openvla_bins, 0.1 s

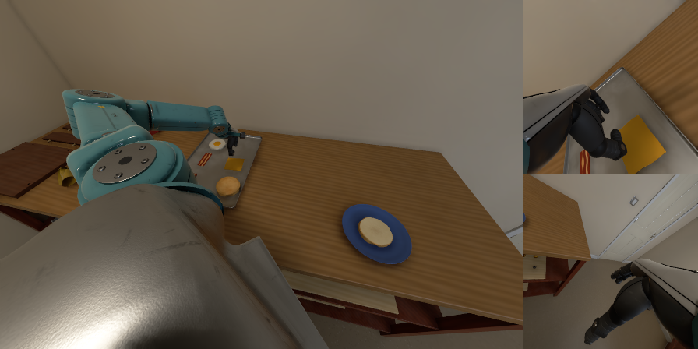R 506 359 41, 0 70 72, 86 -37 36, 96, tips 15 -12 123, 21 106 124, 4 106 125. L -121 -106 771, 0 72 70, -11 69 -71, 23, tips 17 -21 106, 16 -74 107, 6 -43 74. Base. Head 59 46. Camera 540, 0 -70 -72

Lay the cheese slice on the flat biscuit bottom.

128 128 128 128 128 128 255 128 128 128 128 128 128 128 128 128 128 135 135 128 128 128 61 128 128 128 128 128 128 128 128 128 128 128 128 128 128
